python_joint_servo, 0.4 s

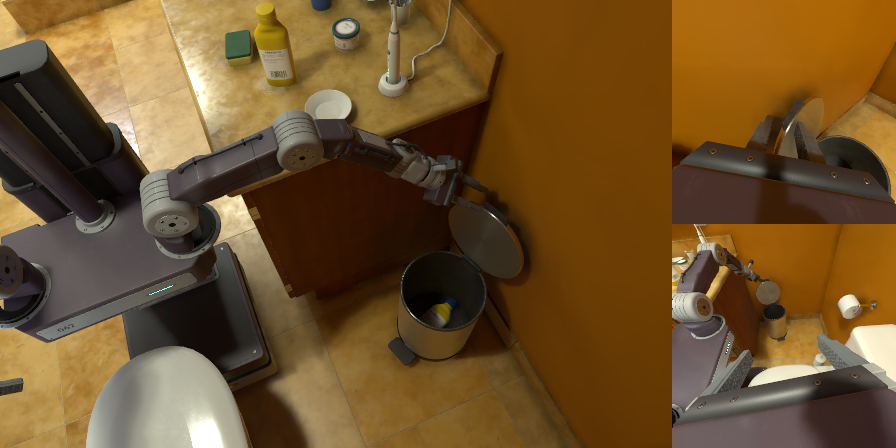R joints 15 17 83 50 97 65, 409 -72 979, -3 79 -61, 99 12 11, 110. L joints 84 68 65 -83 -15 39, 193 853 645, 32 70 -64, 64 -66 -40, 38. Torso joints 417. Camera 689 369 1671, -49 12 -87, 38 92 -9
right.servo_j([0.253, 0.294, 1.442, 0.871, 1.692, 1.128])
right.gripper.move(0.110)
left.servo_j([1.471, 1.191, 1.130, -1.443, -0.256, 0.674])
left.gripper.move(0.038)
torso.move(0.417)

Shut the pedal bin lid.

left.servo_j([1.453, 1.366, 0.829, -1.917, -0.257, 1.170])
left.gripper.move(0.022)
